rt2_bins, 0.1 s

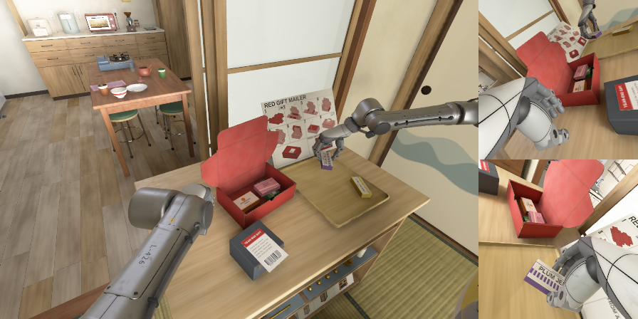R 632 -253 111, -1 -1 -100, 69 72 -2, 35, tips 14 22 134, 26 73 135, 7 73 135, -11 47 60. L 594 313 153, 11 -13 -98, -64 75 -18, 30, tips 15 -28 134, 25 -74 136, 6 -73 135, -11 -44 71. Base. Camera 195 460 667, 67 -44 -60, -54 -84 1

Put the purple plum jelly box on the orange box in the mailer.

0 125 147 129 128 128 108 206 128 128 128 128 128 128 128 128 128 128 128 128 128 128 128 128 128 128 182 128 128 128 128 128 128 128 128 128 128 128 128 128 128 128
